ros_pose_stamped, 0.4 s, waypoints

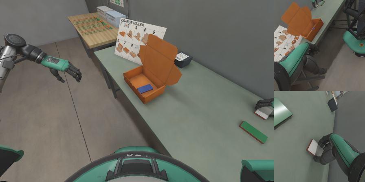R 334 -727 858, 18 -25 -95, 84 54 2, 43, tips 15 18 124, 21 77 125, 4 74 124, -13 69 121, -27 72 109. L 470 371 973, -1 -1 -100, -9 100 -1, 70, tips 14 -4 125, 21 -90 126, 4 -89 126, -13 -90 122, -27 -90 109. Base. Head 0 48. Camera 111 0 1339, 61 0 -79, 0 -100 0
right_pose: {position: {x: 0.3344, y: -0.7266, z: 0.8575}, orientation: {x: 0.474, y: 0.867, z: -0.065, w: 0.141}}
right_gripper: {position: 0.0429}
right_thumb: {thumb_x: 0.0152, thumb_y: 0.0176, thumb_z: 0.1242}
right_index: {index_x: 0.0210, index_y: 0.0767, index_z: 0.1254}
right_middle: {middle_x: 0.0036, middle_y: 0.0743, middle_z: 0.1245}
right_ring: {ring_x: -0.0128, ring_y: 0.0691, ring_z: 0.1215}
right_little: {little_x: -0.0273, little_y: 0.0717, little_z: 0.1095}
left_pose: {position: {x: 0.4699, y: 0.3708, z: 0.9727}, orientation: {x: 0.045, y: -0.999, z: 0.006, w: 0.006}}
left_gripper: {position: 0.0701}
left_thumb: {thumb_x: 0.0145, thumb_y: -0.0044, thumb_z: 0.1248}
left_index: {index_x: 0.0206, index_y: -0.0899, index_z: 0.1257}
left_middle: {middle_x: 0.0036, middle_y: -0.0891, middle_z: 0.1256}
left_ring: {ring_x: -0.0125, ring_y: -0.0901, ring_z: 0.1220}
left_little: {little_x: -0.0273, little_y: -0.0905, little_z: 0.1088}
base: {forward: 0.0000, left: 0.0000, turn_left: 0.000}
head: {pan: -0.001, tilt: 0.837}

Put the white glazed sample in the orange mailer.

right_pose: {position: {x: 0.3459, y: -0.7030, z: 0.9070}, orientation: {x: 0.473, y: 0.868, z: -0.064, w: 0.139}}
right_gripper: {position: 0.0281}
right_thumb: {thumb_x: 0.0171, thumb_y: 0.0452, thumb_z: 0.1171}
right_index: {index_x: 0.0202, index_y: 0.0587, index_z: 0.1214}
right_middle: {middle_x: 0.0045, middle_y: 0.0664, middle_z: 0.1233}
right_little: {little_x: -0.0273, little_y: 0.0715, little_z: 0.1095}
left_pose: {position: {x: 0.4703, y: 0.3707, z: 0.9725}, orientation: {x: 0.045, y: -0.999, z: 0.006, w: 0.007}}
left_gripper: {position: 0.0705}
left_index: {index_x: 0.0207, index_y: -0.0903, index_z: 0.1257}
left_middle: {middle_x: 0.0037, middle_y: -0.0888, middle_z: 0.1251}
left_ring: {ring_x: -0.0126, ring_y: -0.0904, ring_z: 0.1220}
left_little: {little_x: -0.0275, little_y: -0.0916, little_z: 0.1087}
base: {forward: -0.0001, left: -0.0001, turn_left: 0.000}
